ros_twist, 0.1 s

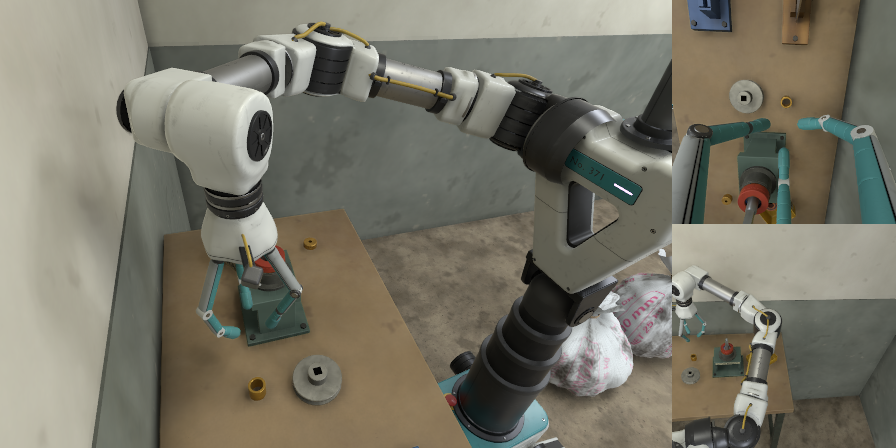R 607 -71 185, -1 -1 -100, 82 -57 0, 41, tips 0 -27 199, 24 14 199, -23 13 199. Camera 665 283 648, -35 -69 -63, -91 41 6

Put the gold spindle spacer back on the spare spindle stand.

twist: {linear: {x: 0.011, y: 0.021, z: -0.248}, angular: {x: 0.00, y: 0.00, z: 0.00}}
gripper: {position: 0.041}
thumb: {thumb_x: 0.000, thumb_y: 0.000, thumb_z: 0.000}
index: {index_x: 0.000, index_y: 0.000, index_z: 0.000}
middle: {middle_x: 0.000, middle_y: 0.000, middle_z: 0.000}
